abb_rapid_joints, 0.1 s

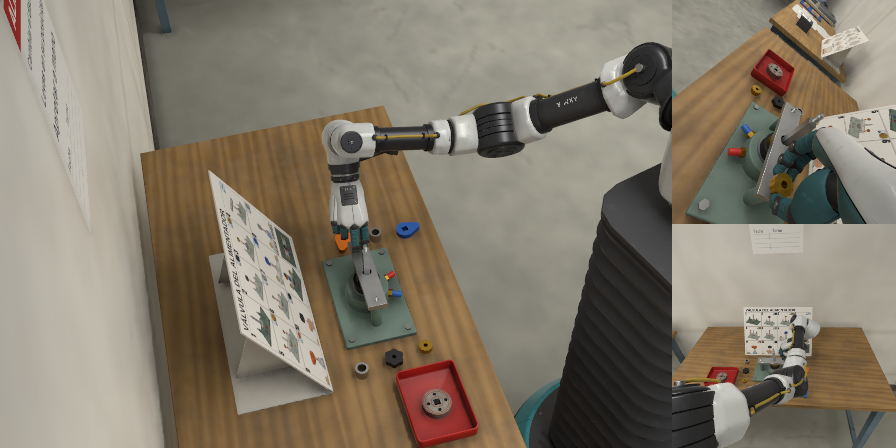R joints 36 37 59 66 -95 -82, 491 -439 112, 0 -1 -100, 38 93 0, 17, tips 14 32 124, 24 64 125, 5 64 124, -10 42 56, -22 42 51. Torso joints 447. Base. Camera 1062 681 1562, -28 -61 -74, -88 48 -5
MoveAbsJ [36.0,36.7,58.8,66.0,-95.0,-81.5], vmax, fine, tool0;
g_MoveTo 17.2;
Set_thumb [13.5,31.8,123.5];
Set_index [23.6,63.6,124.9];
Set_middle [5.0,64.4,124.0];
Set_ring [-10.1,42.3,56.2];
Set_little [-22.0,41.9,51.0];
Set_torso [446.6];
Set_base [0.0,0.0,0.0];

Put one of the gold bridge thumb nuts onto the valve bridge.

MoveAbsJ [22.4,40.7,76.3,67.3,-79.4,-53.8], vmax, fine, tool0;
g_MoveTo 2.6;
Set_thumb [17.6,58.8,113.6];
Set_index [21.2,49.4,119.9];
Set_middle [5.2,51.4,118.6];
Set_ring [-10.1,43.2,55.2];
Set_little [-21.3,41.0,51.6];
Set_base [0.0,0.1,0.0];
